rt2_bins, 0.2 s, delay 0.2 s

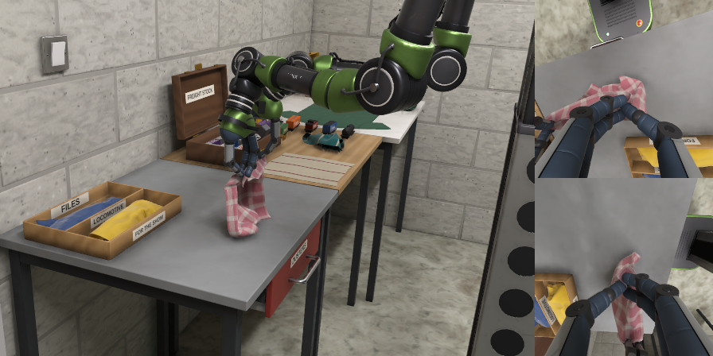R 519 -75 971, 3 13 -99, -99 -13 -4, 0, tips 0 -6 146, 12 6 147, -12 6 146. L 496 85 970, -7 -20 -98, 31 93 -21, 0, tips 0 5 145, 12 -4 146, -12 -4 147. Base. Camera 12 1216 1381, 33 -89 -33, -93 -37 5

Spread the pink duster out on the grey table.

0 138 128 122 128 128 128 255 128 128 128 128 128 128 128 128 128 138 128 122 128 128 128 255 128 128 128 128 128 128 128 128 128 128 128 128
